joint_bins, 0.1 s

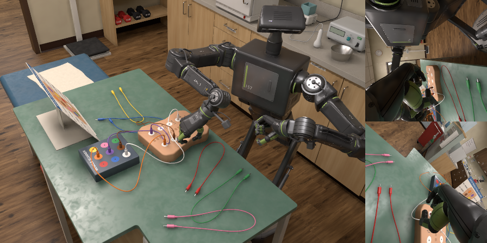R joints 105 11 -97 88 70 -103 94, 522 -50 1059, -10 -18 -98, 90 -44 -1, 10, tips 18 30 107, 18 65 108, 6 43 75, -10 40 66, -22 39 60. L joints 54 64 -38 119 129 -74 -109, 365 147 1088, 44 -59 -68, 80 60 -1, 12, tips 18 -28 106, 18 -66 107, 7 -44 74, -10 -41 66, -21 -39 60. Torso joints 431. Base. Camera 1345 589 1989, -60 -50 -62, -64 77 1

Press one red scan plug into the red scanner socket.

124 123 130 120 125 128 146 25 128 128 128 128 128 128 128 128 128 128 128 128 128 128 128 128 128 128 128 128 128 128 32 128 128 128 128 128 128 128 128 128 128 128 128 128 128 128 128 128 128 128
